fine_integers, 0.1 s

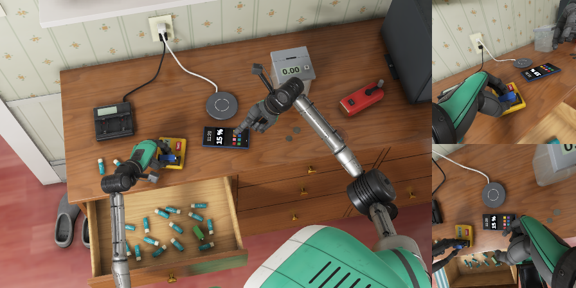R 602 15 972, -30 78 -54, 55 -32 -77, 23, tips 15 20 125, 15 73 126, 7 43 74, -10 40 66, -21 39 59. L 595 238 895, 9 -50 -86, -93 26 -25, 12, tips 15 -33 124, 23 -61 126, 6 -60 125, -10 -43 56, -22 -42 51. Camera -88 194 2327, 44 -7 -90, -20 -98 -2
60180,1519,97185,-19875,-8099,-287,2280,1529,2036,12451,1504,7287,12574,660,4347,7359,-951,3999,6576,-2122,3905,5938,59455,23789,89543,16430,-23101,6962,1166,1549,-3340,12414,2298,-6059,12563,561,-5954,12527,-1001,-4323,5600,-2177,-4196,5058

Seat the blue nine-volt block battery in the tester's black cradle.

60211,1553,97135,-19877,-8098,-279,2307,1513,2050,12451,1500,7272,12571,654,4377,7292,-957,4019,6561,-2051,3901,5874,59139,23859,89170,16509,-22962,6348,0,1751,-5839,11314,2137,-4560,12020,524,-4736,11953,-1028,-4276,5589,-2135,-4197,5048
